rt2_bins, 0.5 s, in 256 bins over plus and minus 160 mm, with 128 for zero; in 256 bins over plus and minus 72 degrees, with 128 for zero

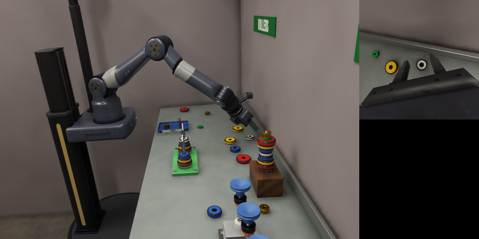R 740 -139 65, 56 32 -77, 49 -87 0, 55. Base. Camera 487 -1329 580, -5 93 -36, 100 2 -9

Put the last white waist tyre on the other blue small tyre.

0 127 127 111 128 128 158 128 128 128 128
